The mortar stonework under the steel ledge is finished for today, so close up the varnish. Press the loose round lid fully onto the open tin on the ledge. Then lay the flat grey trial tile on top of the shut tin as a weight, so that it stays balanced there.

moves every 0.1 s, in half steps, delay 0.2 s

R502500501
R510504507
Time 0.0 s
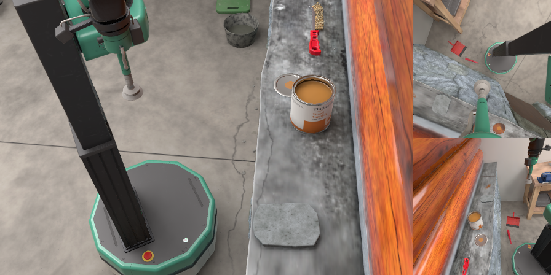C551 R451663414500600501460499592040e430554479

R521510514
R541522526
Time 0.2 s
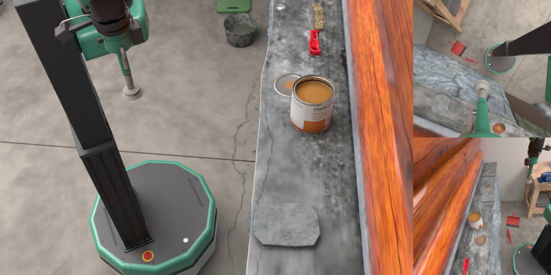C551 R451663414500600501461499592040e430554479

R560532539
R575540550499500498500
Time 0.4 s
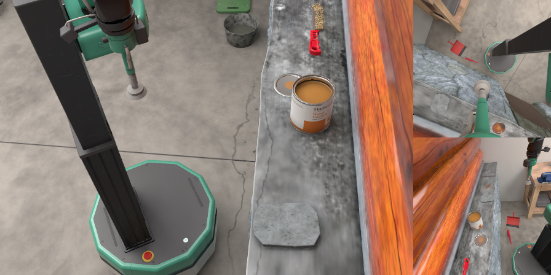C551 R453664416500600501461499592040e430554479

R585544555
R586544555
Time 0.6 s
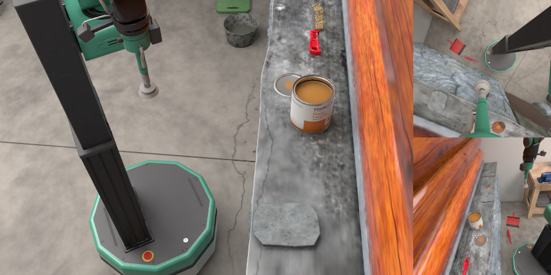C551 R458667419500600501461499592040e432554479

R586546557
R584546556501500496500
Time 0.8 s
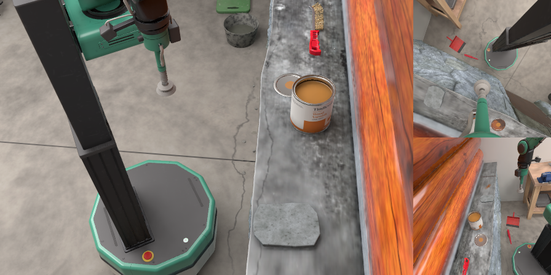C551 R469673426500600500461500592040e434555479

R584546556
R585546555501500496500
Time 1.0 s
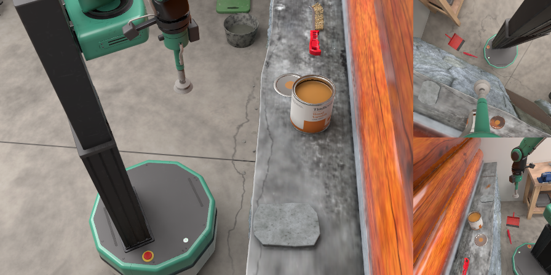C551 R478678432500600500461500592040e438556477

R584546556501500496500
R584546556
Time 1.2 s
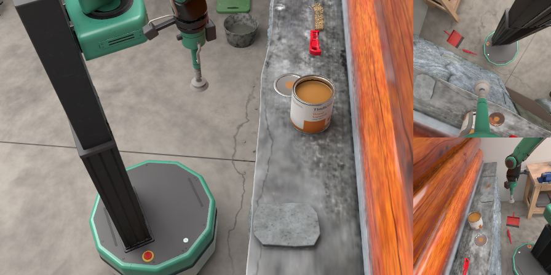C551 R486682438501600500461500592040e442557476

R584544556501500496500
R584544556
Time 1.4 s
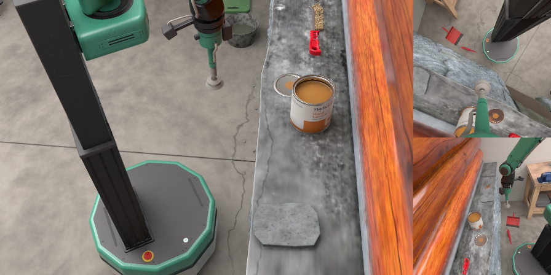C551 R493686442501600500461501592040e449559474

R584546556501500496500
R582546556
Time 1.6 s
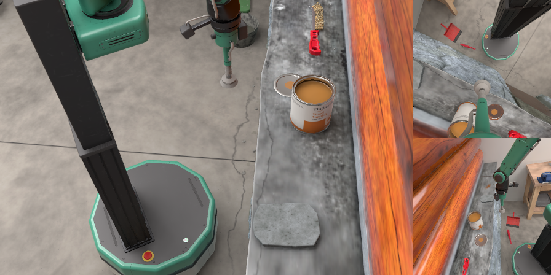C551 R501691448501600500461501592040e456562474

R582546556501500496500
R582544556
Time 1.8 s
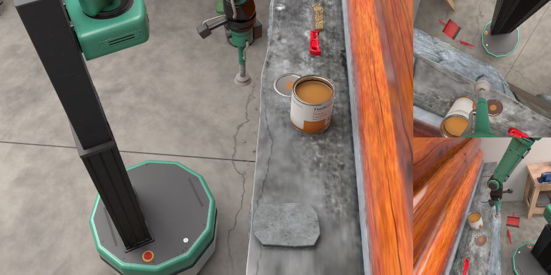C551 R512697456502600500461501592040e463566474

R582546556
R582544556
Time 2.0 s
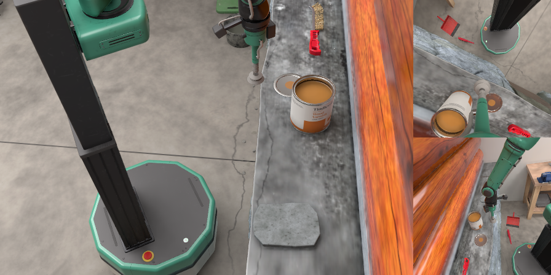C551 R521702461503600500461501592040e470570476

R582546556499500496500
R579544553
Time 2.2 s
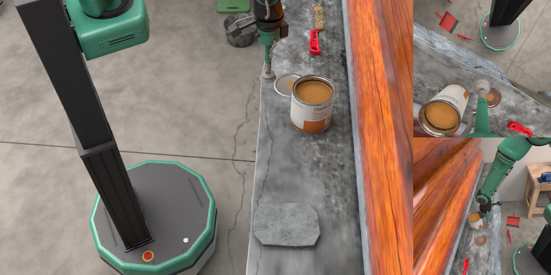C551 R528706466503600500461501592040e477575478

R570542548
R552538535
